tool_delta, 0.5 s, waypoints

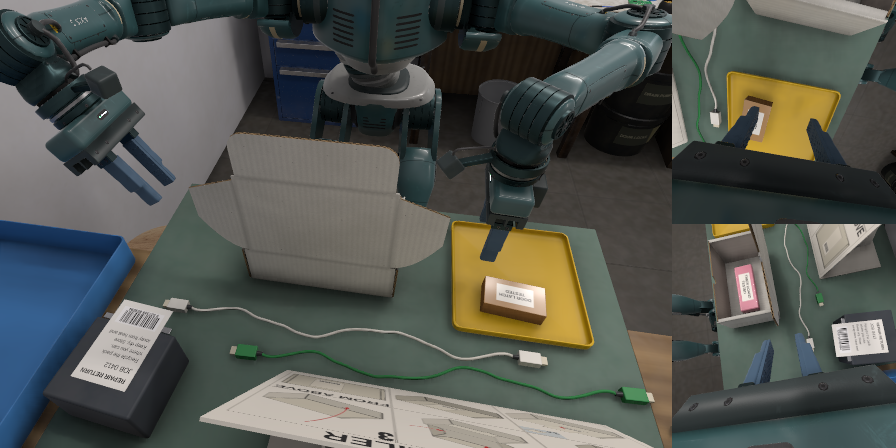R -245 385 424, 52 84 -14, -16 -6 -98, 32. L 222 481 418, -1 100 -1, 22 1 98, 68. Base. Camera 585, -1 74 67, 100 1 0

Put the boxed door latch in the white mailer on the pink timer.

R500500500 L442453533500500507500 B500500500
